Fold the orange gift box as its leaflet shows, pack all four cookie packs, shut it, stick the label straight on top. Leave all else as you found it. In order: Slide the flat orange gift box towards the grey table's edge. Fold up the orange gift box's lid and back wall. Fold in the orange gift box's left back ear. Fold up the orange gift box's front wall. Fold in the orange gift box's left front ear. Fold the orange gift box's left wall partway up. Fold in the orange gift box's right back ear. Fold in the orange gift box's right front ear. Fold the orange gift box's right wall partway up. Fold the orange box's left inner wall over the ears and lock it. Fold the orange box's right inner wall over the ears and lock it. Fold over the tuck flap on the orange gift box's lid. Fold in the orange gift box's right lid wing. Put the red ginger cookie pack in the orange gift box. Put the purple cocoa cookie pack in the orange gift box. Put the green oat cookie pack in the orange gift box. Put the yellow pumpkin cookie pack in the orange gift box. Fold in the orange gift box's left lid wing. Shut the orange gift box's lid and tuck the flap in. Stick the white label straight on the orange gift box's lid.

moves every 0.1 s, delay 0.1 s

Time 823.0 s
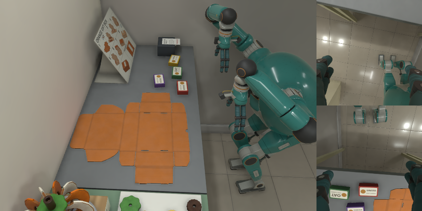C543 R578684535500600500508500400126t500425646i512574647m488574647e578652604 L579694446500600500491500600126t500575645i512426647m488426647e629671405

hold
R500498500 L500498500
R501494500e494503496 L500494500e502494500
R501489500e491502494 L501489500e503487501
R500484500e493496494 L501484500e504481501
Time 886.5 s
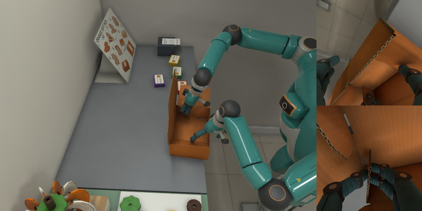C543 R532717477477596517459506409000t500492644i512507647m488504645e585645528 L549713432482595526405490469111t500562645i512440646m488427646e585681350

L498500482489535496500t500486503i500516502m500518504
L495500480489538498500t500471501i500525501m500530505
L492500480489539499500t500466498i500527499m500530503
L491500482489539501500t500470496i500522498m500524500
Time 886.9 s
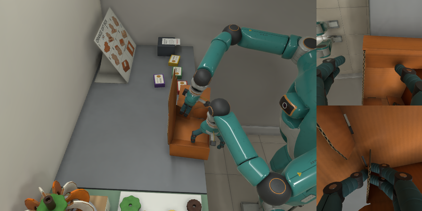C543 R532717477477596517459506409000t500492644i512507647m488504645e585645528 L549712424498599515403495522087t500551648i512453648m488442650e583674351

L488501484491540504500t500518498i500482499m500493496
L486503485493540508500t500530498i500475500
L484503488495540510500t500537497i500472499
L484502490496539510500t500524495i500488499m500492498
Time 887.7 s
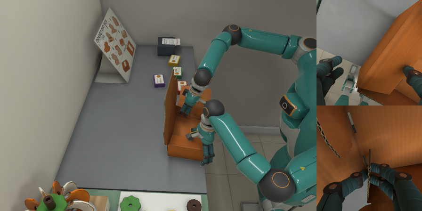C543 R532716477477596517459506409000t500492644i512507646m488505645e585645528 L540713414489599502465494593108t500570642i512444647m488445647e582666349

Lt500493502
Lt500491502
L500501500t500490503
L501501500t500489503
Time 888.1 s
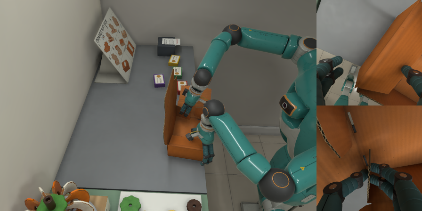C543 R532716477477596517459506409000t500492644i512507646m488505645e585645528 L540713414489599502464494593104t500566643i512444646m488444647e582666349

Lt500490502
Lt500490502
hold
Lt500492501
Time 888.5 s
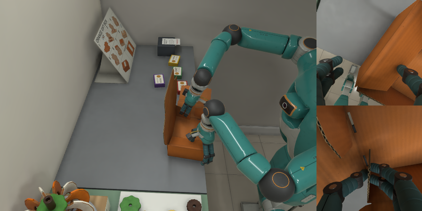C543 R532716477477596517459506409000t500492644i512507646m488505645e585645528 L540713414489599502464494593097t500558645i512444646m488444647e582666349

hold
L499501499499501500500t500495500i500503500m500502500
Rm500485494 L496502499500508502500t500490500i500511500m500510500
L492503499502516505500t500489500i500513500m500512500
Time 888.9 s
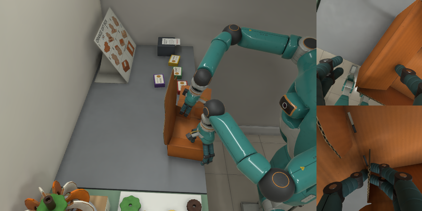C543 R532716477477596517459506409000t500492644i512507646m488505645e585645528 L540713414489599502466494594093t500556646i512445646m488445647e582666349

L490503499503521507500i500513500m500512500
L489502499503522508500t500491500i500512500m500512500
L489502500503521508500t500505500i500512500m500512500
L490502501503520508500t500506500i500512500m500512500
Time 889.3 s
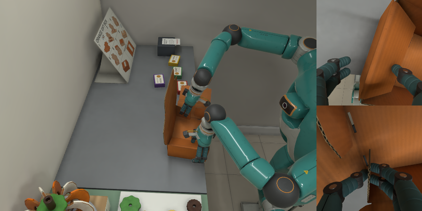C543 R532716477477596517459506409000t500492644i512507646m488505646e585645528 L536713415481598511497488599071t500548645i512461646m488459647e584667345

L493502501504514505500t500501500i500502500m500503500
L496502503504508502500t500492500i500501500m500501500
L498501503504503501500m500499499
L499502503504501500500t500489500i500503499m500503499
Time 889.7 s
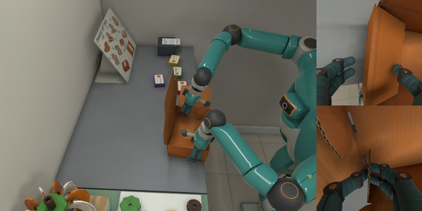C543 R532716477477596517459506409000t500492644i512507646m488505646e585645528 L533714416478595520516483597067t500550645i512467646m488466647e586668342

L500502502505500499500i500504500
L500502502505500499500t500493500m500503500
L500501502504500499500t500494500i500504500m500504500
L500501503504500499500t500494500i500504500m500504500
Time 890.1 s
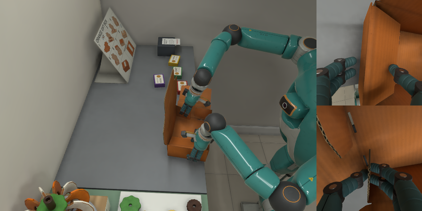C543 R532716477477596517459506409000t500492644i512507646m488505646e585645528 L534714417479594527516476596057t500544646i512470646m488469646e587670340

L500502503505500499500t500494500i500504500m500504500
L500502502505500499500t500494500i500504500m500504500
L499501502504500499500t500494500i500504500m500504500
L499501503504500499500t500494499i500504499m500504499
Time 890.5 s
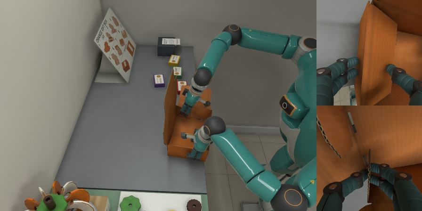C543 R532716477477596517459506409000t500492644i512507646m488505646e585645528 L534715418480592534515469594048t500539646i512474646m488473646e588671339

L500501503503500499500t500494499i500504499m500505499
L500501502m500506499
hold
Ri500470480 Lt500497500
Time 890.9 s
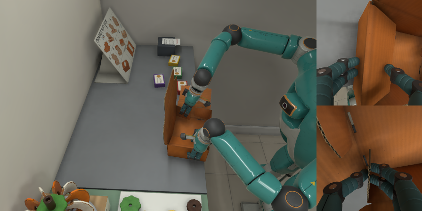C543 R532716477477596517459506409000t500492644i512507646m488505646e585645528 L534715419481591536515466593045t500536645i512475646m488473646e589672338

Li500504500
L498503502498502501500
L495506502496504502500
L494507502495505503500
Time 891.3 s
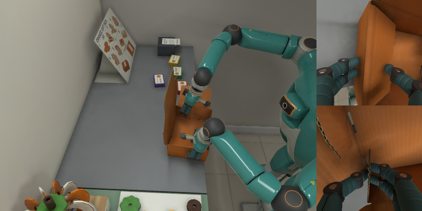C543 R532716477477596517459506409000t500492644i512507646m488505646e585645528 L534715419481592535517468593044t500536645i512476646m488474646e589672339

L493508502495505504500
L494509503493503504500
L495509504492502503500t500495499i500504499m500504500
L497509504491500502500
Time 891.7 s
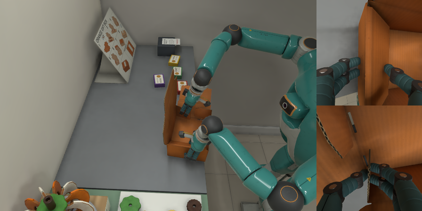C543 R532716477477596517459506409000t500492644i512507646m488505646e585645528 L531718419478594528523478595041t500535645i512477646m488476645e587672342

L498509504490498502500i500505499m500504500
L498510505489497502500t500496500i500506499m500505499
L499510505490498502500m500506499
L500508504493499501500t500496500i500507499
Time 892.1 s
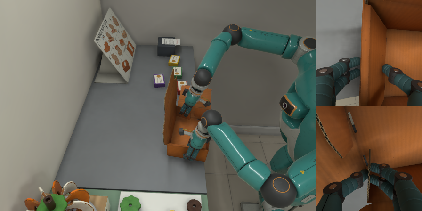C543 R532716477477596517459506409000t500492644i512507646m488505646e585645528 L530721419475596513521492597036t500531644i512478646m488477646e583670347

Li500508499m500507499
L500504503499500500500t500496499i500509498m500507498
Lt500496499m500508498
Lt500495499i500509497
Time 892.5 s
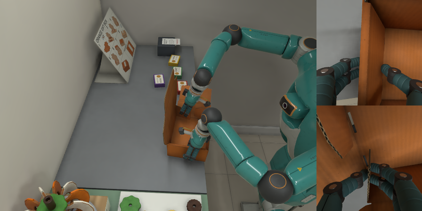C543 R532716477477596517459506409000t500492644i512507646m488505646e585645528 L530721419473596508520497598032t500529644i512480646m488479645e582670350

Lt500495499m500508498
Lt500494499i500509497
Rt500529482m500486495 L500503503503501499500i500510498m500509498
L500502501504501499500t500494499
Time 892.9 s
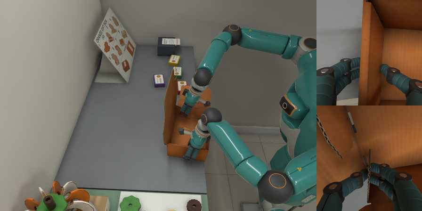C543 R532716477477596517459506409000t500492644i512507646m488505646e585645528 L530721419473596508520497598029t500527644i512481645m488480645e582670350

L500502500505502499500t500490498i500515497m500513497
L500502500505502499500t500489497i500514496m500513497
L500502500505502499500t500488497i500514496m500513497
L500501501504502499500t500488496i500514496m500513497
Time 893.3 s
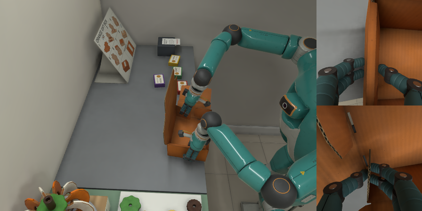C543 R532716477477596517459506409000t500492644i512507646m488505646e585645528 L530722418475596515522491597020t500523644i512486644m488486644e584671347

L500501500504501499500t500487496i500514496
L500501500504501499500t500485495m500513496
L500501500504502499500t500484494i500513495
L500501500504502499500t500482493i500513495
